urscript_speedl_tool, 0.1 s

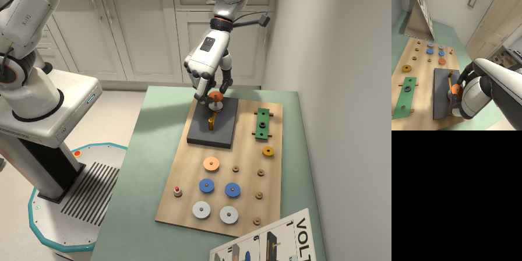R 33 581 610, 12 99 -11, -68 0 -74, 19, tips 24 38 155, 24 96 157, 9 62 96, -14 59 85, -30 57 77. Camera 670, -4 77 64, 100 5 0

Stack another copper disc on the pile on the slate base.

speedl(in_tool([-0.009, -0.002, 0.074, 0.00, 0.00, 0.00]), a=5)
rq_move(227)
set_thumb([0.000, 0.000, 0.000])
set_index([0.000, 0.000, 0.000])
set_middle([0.000, 0.000, 0.000])
set_ring([0.000, 0.000, 0.000])
set_little([0.000, 0.000, 0.000])
